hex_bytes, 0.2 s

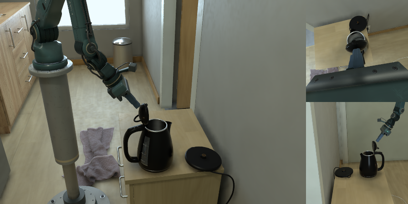R -58 503 911, 57 81 11, 19 0 -98, 0. Camera 793, 0 48 88, 100 -1 0

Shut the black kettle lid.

8D57E89047FB82B7FCFFF
